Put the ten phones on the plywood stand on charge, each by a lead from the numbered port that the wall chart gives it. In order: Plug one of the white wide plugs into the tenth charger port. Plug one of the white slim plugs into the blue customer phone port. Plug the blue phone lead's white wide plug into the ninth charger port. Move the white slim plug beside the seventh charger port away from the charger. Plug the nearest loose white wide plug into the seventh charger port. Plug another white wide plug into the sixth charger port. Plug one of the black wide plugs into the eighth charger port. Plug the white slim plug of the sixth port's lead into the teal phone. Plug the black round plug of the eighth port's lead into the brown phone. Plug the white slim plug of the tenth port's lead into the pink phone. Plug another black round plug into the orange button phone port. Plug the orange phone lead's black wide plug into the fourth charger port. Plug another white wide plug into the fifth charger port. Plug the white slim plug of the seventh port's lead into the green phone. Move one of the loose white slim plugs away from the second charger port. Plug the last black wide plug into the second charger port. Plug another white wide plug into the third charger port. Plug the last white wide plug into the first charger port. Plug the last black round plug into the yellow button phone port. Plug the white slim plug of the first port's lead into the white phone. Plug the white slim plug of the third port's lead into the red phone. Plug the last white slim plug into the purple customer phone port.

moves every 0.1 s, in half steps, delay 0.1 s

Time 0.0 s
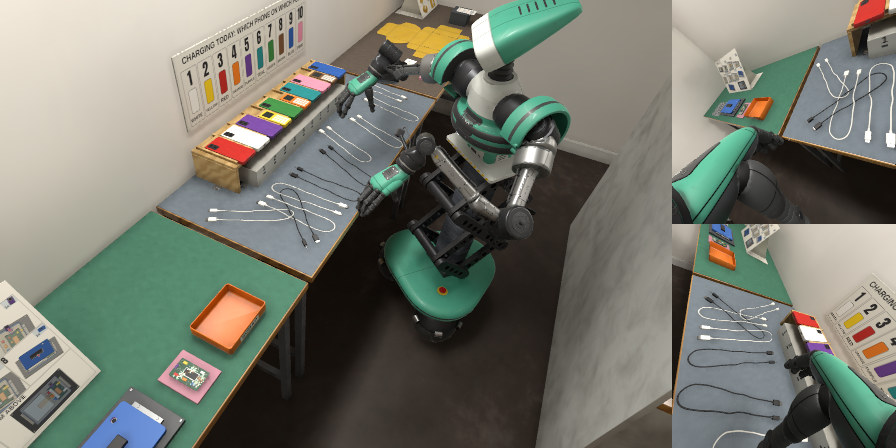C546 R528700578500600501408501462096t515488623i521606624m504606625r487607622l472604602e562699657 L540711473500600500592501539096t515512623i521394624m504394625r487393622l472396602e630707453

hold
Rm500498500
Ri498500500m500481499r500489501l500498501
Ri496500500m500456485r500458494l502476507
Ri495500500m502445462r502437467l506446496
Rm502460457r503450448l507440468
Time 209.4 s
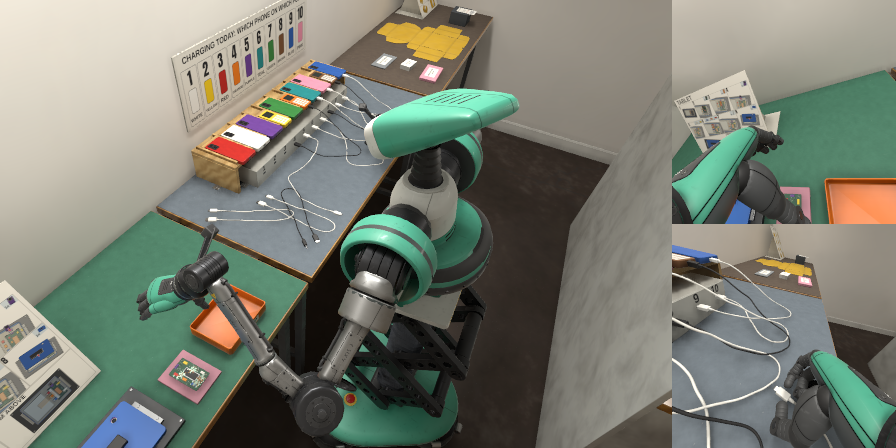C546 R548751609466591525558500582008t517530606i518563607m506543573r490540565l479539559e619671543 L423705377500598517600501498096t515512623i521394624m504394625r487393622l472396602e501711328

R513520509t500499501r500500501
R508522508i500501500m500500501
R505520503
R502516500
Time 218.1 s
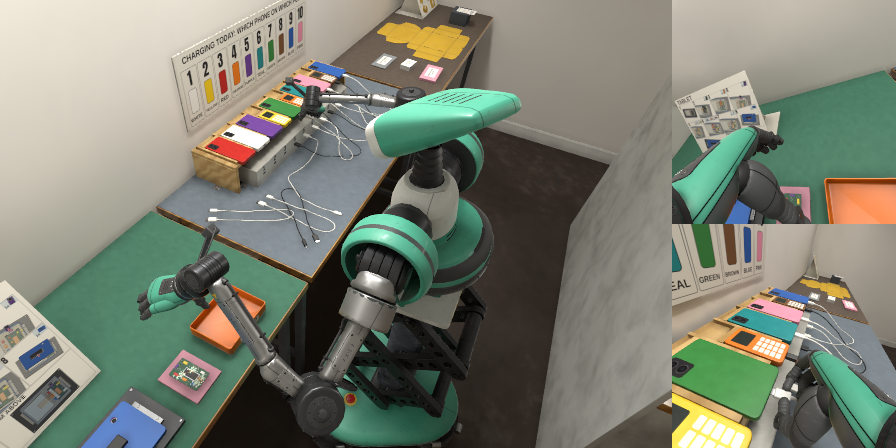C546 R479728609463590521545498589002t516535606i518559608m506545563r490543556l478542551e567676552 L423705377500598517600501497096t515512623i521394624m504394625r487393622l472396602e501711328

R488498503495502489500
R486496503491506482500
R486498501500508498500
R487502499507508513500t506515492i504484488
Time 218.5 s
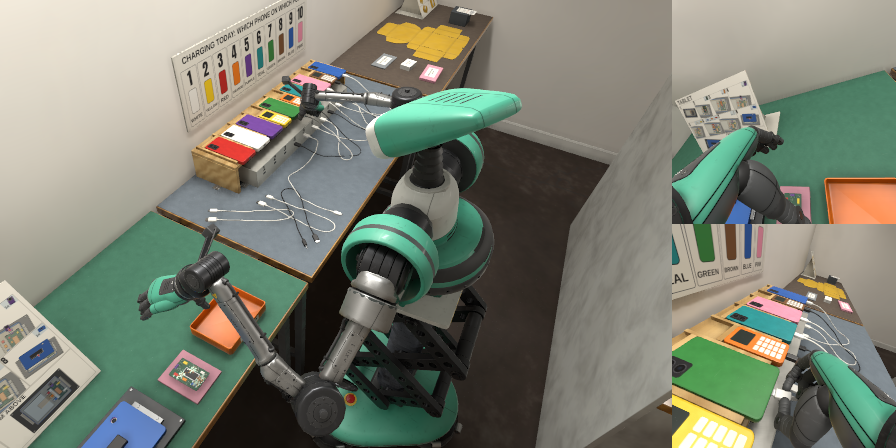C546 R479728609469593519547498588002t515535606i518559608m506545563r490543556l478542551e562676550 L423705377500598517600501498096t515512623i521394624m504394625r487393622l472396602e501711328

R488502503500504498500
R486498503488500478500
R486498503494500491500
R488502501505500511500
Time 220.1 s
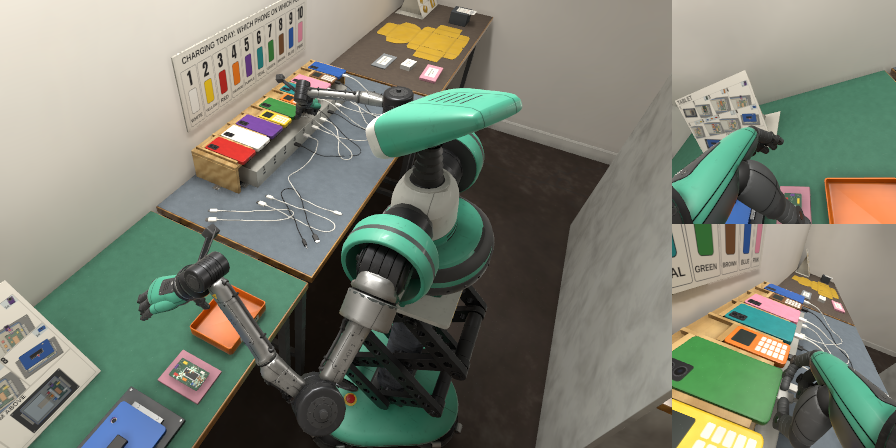C546 R477728610474595518551497586002t517534606i520558607m506545563r490543556l478542551e556675548 L423705377500598517600501498096t515512623i521394624m504394625r487393622l472396602e501711328

R504500499t500497500i499503500
R506496499t500495500i499506500m500500501r500499501l500500501
R505488497t500496500i498505500m500499505r500498504l501498503
R506480492t501498501i499504501m500498507l500499503
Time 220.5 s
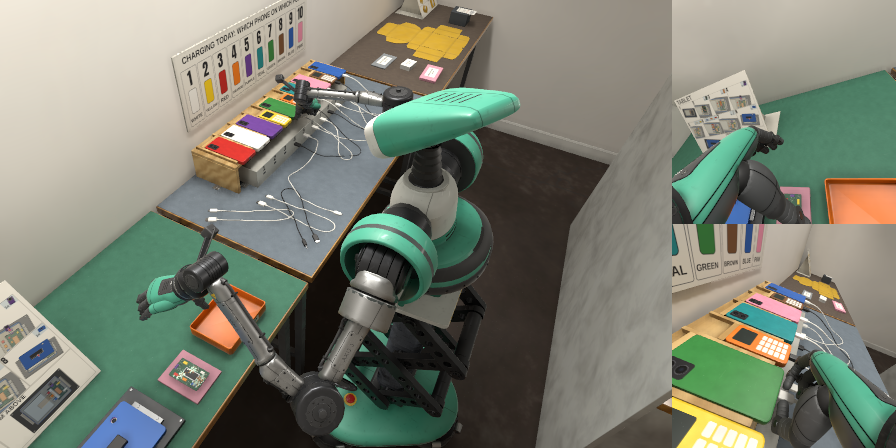C546 R477728610474595518550497586008t516530606i519562607m506545563r490543556l478542551e556675549 L423706377500598517600500498096t515512623i521394624m504394625r487393622l472396602e501711328

R504478476m500499507r500499506l500498505
R500478457m500500506r500499505l500500503
R486484427500498502500r500499504l500500503
R478492402500496502500r500500502
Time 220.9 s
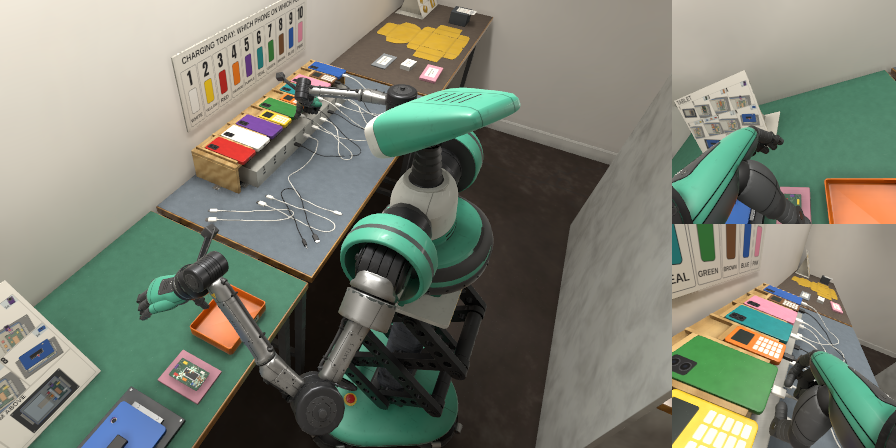C546 R478724604474595518550497587011t517528607i518566608m506543572r490541563l478540557e559674550 L423705377500598517600500498096t515512623i521394624m504394625r487393622l472396602e501711328

R472504387500494502500r500500502l500500502e496498499
R470512380501492504500m500500501e489500497
R472520377499490504500e482508494
R471524375499490504500l501499501e475512490
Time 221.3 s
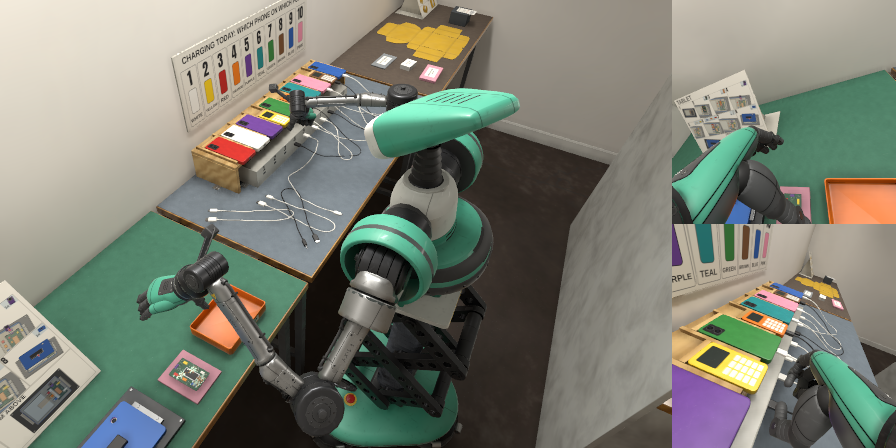C546 R472724582471594518546497589011t517528607i518566608m506543574r490540565l478540559e559674550 L423706377500598517600500498096t515512623i521394624m504394625r487393622l472396602e501711328

R471526375500492506500e466514486
R473524375500492506500e461516483
R473524375499490504500e455520478
R472526377501490504500e448518472
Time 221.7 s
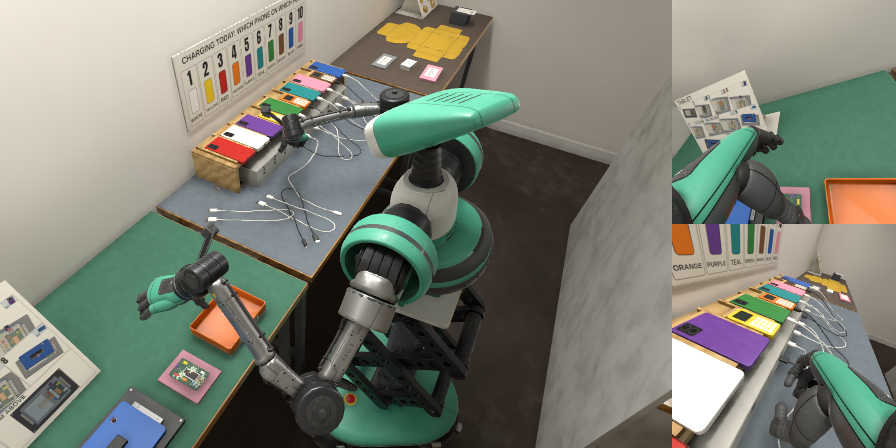C546 R466728558466593517541499591011t517528607i518566608m506543574r490540566l479539560e552677547 L423705377500599517600501498096t515512623i521394624m504394625r487393622l472396602e501711328

R472528387501492504500e447518468
R475534401499492504500e452522466
R479542425e461524468
R483548447499496502500e468526471
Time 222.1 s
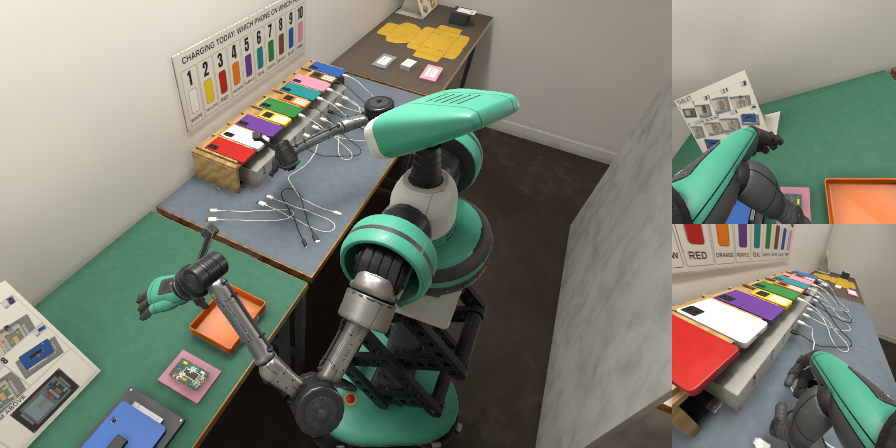C546 R459735530462591515535499594011t517528607i518566608m506543574r490540566l479539560e541681540 L423706377500598517600501498096t515512623i521394624m504394625r487393622l472396602e501711328

R484554461e473528474
R484554467500498502500e477526475
R487542474
R492526483
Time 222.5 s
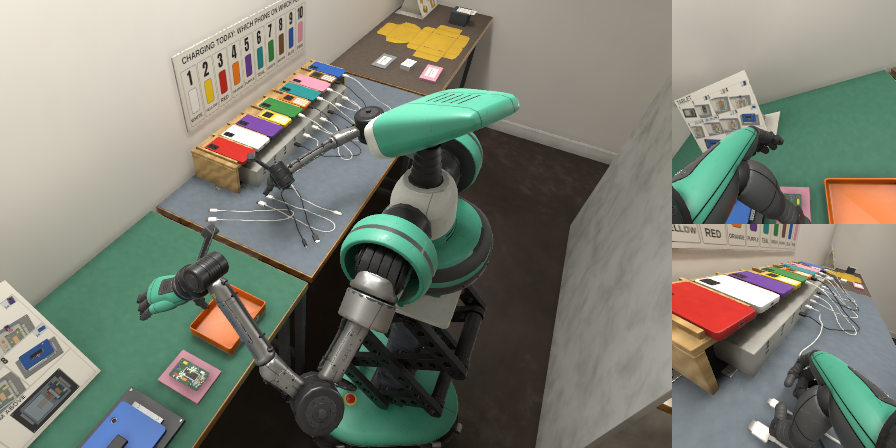C546 R456745521461591514533500594011t517528607i518566608m506543574r490540566l479539560e535687534 L423706377500599517600500498096t515512623i521394624m504394625r487393622l472396602e501711328

R498514490
hold
R500500500
hold
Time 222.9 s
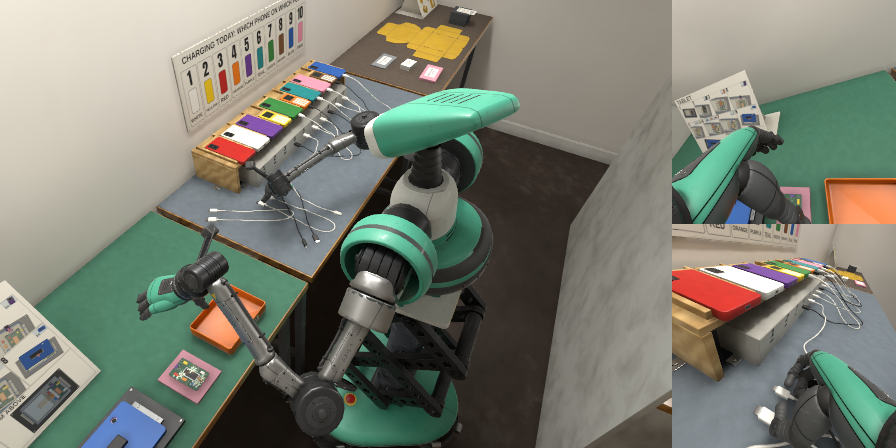C546 R454750518460591514533500594011t517528607i518566608m506543574r490540566l479539560e533689532 L423705377500598517600501498096t515512623i521394624m504394625r487393622l472396602e501711328

hold
R501502506494500501500t500503499i500497499m500500499l500500499
R503508512491500504500t500501500i500499500m499500500l501500500
R504514517487500505500t500502499i500498499l500500499
R504520517483500506500t500499500i500500501m500500501l500500501
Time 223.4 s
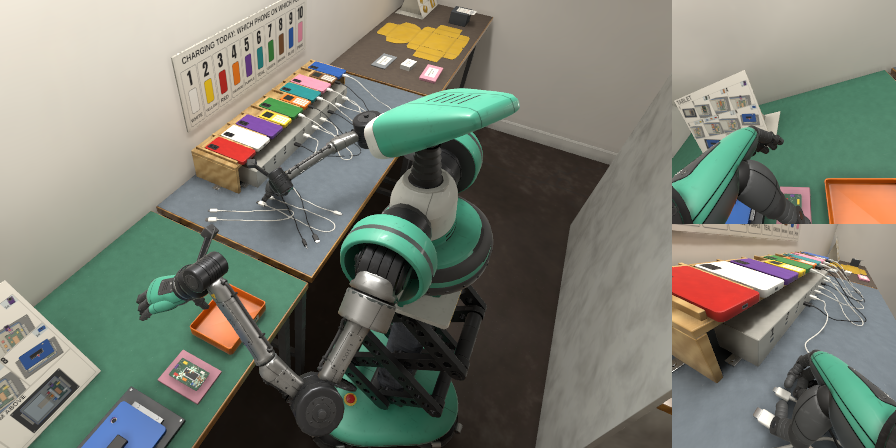C546 R454752520459590510533505594009t517530606i518564608m506543574r490540566l479539559e535689533 L423706377500598517600500498096t515512623i521394624m504394625r487393622l472396602e501711328

R503522514486502503500
R504522507492500502500
R503518503498500500500i500500499
R503512503502500500500i500500499
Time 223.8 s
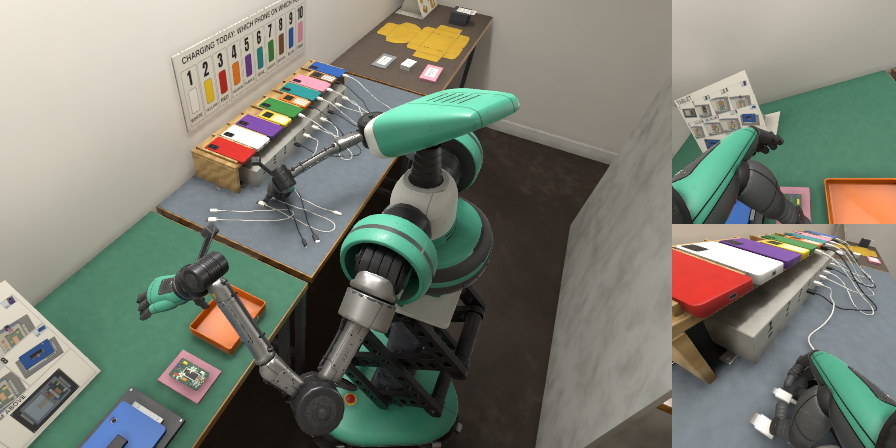C546 R455756522456590503533513594010t517529606i518565608m506543575r490540566l479539560e539691536 L423706377500598517600500498096t515512623i521394624m504394625r487393622l472396602e501711328

R502506508506500499500
R503502514512500497500
R506502515513500495500
R505504513513500495500t500501500e490494494
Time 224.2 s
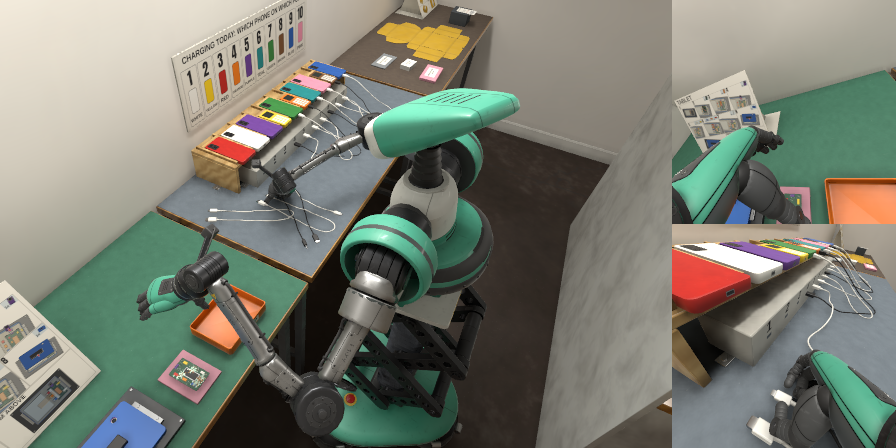C546 R456757524457590507533508594010t518529606i518564607m506543575r490540566l479539560e539692536 L423705377500598517600501498096t515512623i521394624m504394625r487393622l472396602e501711328

R502506508512500497500
R501508504508500498500
hold
Rt499499501
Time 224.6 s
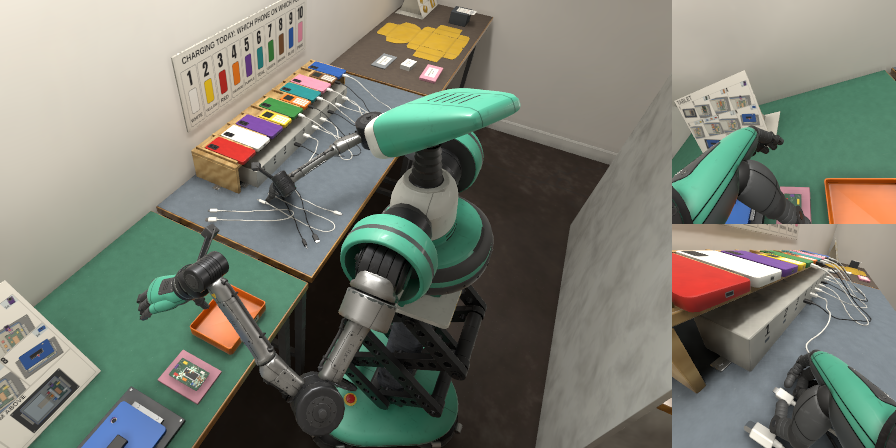C546 R456758526460590514533501594008t518531606i518565607m506543575r490540566l479539560e538691535 L423706377500598517600501497096t515512623i521394624m504394625r487393622l472396602e501711328

hold
Ri500500501
Rt499498501
hold
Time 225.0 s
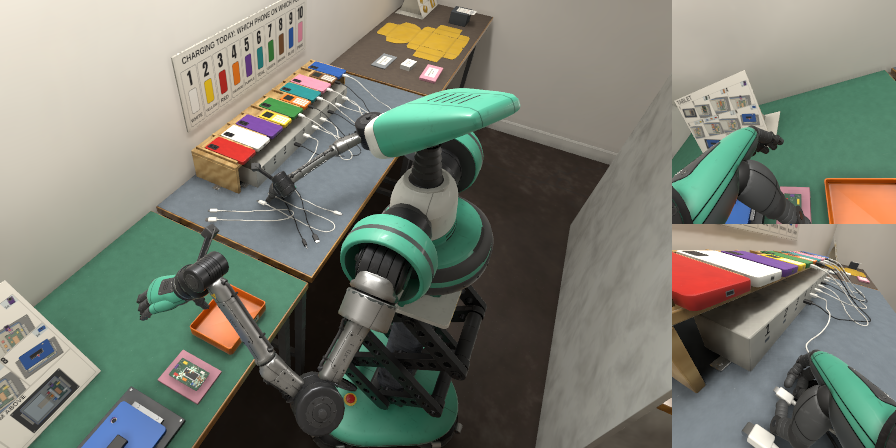C546 R456758526460590514533500594008t518531606i518565607m506543575r490540566l479539560e537691535 L423706377500598517600501498096t515512623i521394624m504394625r487393622l472396602e501711328

Rt499500501i500499501
R499502496500512498500t499504500i500495500
R500498494500530498500t500504500
R503500495500528500500t500504500i500495500
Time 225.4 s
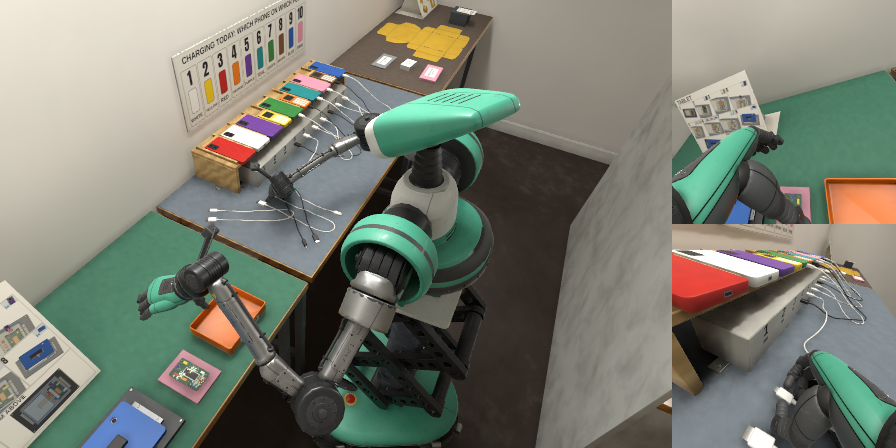C546 R457758526461591516539500592005t517532607i518562608m506543575r490540566l479539560e536692534 L423705377500598517600501498096t515512623i521394624m504394625r487393622l472396602e501711328

Ri500495500
R500502500t500498499i500499499
R500504500t501505496i502493495m500500498r500500499l500500498
R500506500t502512493i503488492m500500497r500500497l501500497
